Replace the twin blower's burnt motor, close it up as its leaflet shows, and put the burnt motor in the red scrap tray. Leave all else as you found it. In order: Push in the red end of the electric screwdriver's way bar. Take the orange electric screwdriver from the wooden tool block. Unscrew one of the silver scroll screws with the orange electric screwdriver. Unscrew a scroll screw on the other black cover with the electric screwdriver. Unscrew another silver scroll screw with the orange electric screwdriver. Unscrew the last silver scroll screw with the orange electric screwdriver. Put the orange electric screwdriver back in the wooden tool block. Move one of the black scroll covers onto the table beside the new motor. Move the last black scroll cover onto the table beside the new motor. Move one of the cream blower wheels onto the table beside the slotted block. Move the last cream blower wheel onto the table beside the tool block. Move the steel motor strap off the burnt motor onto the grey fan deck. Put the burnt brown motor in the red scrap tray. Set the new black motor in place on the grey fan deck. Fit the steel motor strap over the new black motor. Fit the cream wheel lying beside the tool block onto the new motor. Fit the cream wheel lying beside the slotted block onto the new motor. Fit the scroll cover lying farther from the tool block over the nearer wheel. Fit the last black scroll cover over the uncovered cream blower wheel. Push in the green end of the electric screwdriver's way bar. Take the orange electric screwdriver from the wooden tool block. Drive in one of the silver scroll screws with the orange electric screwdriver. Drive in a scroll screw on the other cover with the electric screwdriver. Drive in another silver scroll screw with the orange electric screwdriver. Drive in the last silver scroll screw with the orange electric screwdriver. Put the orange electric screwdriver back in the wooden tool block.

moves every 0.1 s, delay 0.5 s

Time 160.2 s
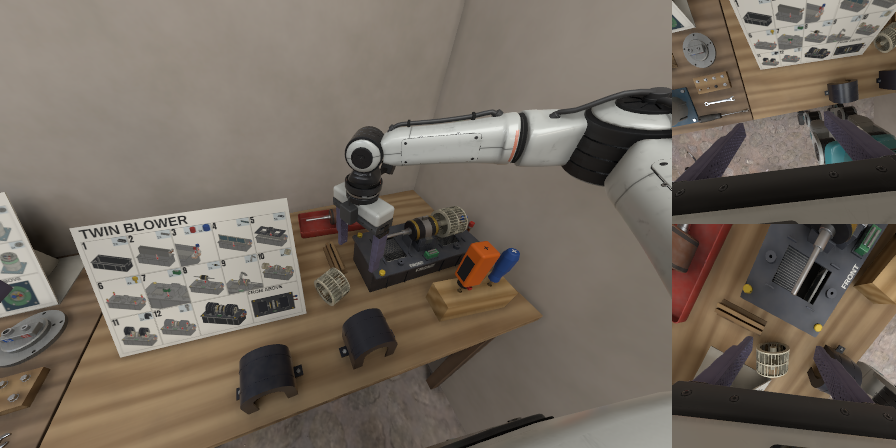C541 R511606341501600500563499422100e579523315 L406545276500600500597500524128e370506216

R500502500
R500500500
hold
R500500500
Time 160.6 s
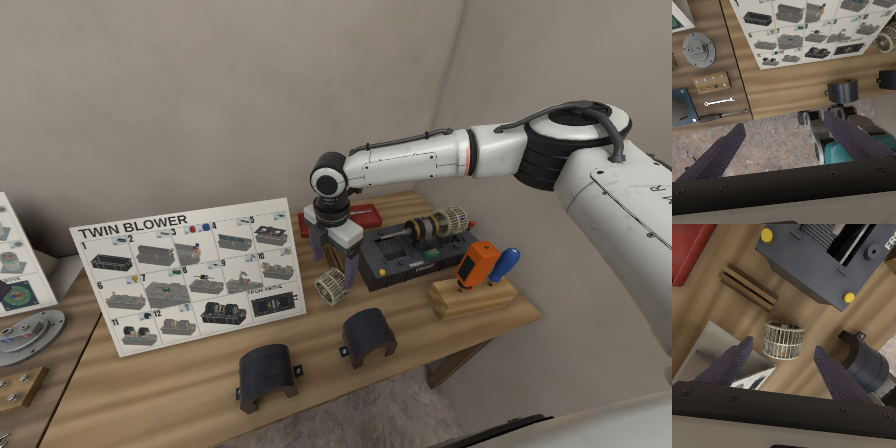C542 R498614336500600500568500427100e568527317 L406545276500600500597500524128e371506216

R500504500
R500509500
R500517500
R500524500
R500527500
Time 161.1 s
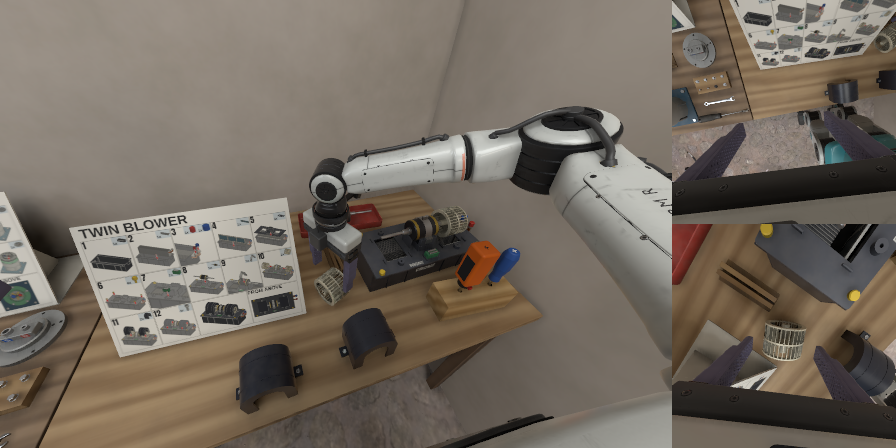C542 R498616336500600500568500427100e568528317 L406545276500600500597500524128e370506216

R500525500
R500519500
R500512501
R500505500
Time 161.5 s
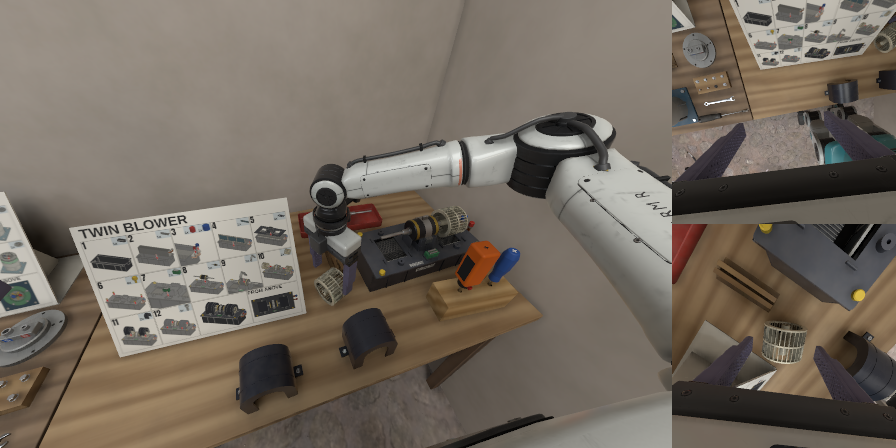C542 R498620336500600500568500427100e568530318 L406545276500600500597500524128e370506216

R500501500
hold
R500500500500500500460
R500500500500500500460
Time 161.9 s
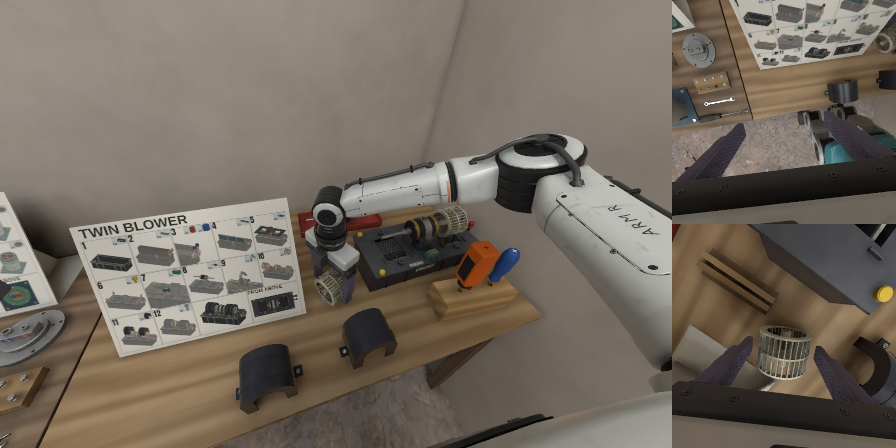C542 R498631336500600500568500427100e566536318 L406545276500600500597500524128e370506216

R500500500500500500460
hold
R500500500500500500460
R500500500500500500490
R500499500500500500490
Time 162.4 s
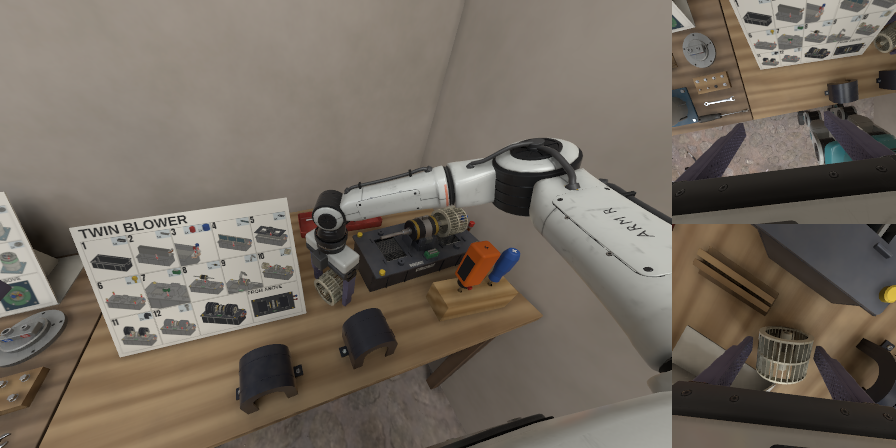C542 R498632336500600500568500427100e566537318 L406545276500600500597500524128e370506216

R500493500500500500490
R500485500e500489500
R500475500
R500468500
R501472500
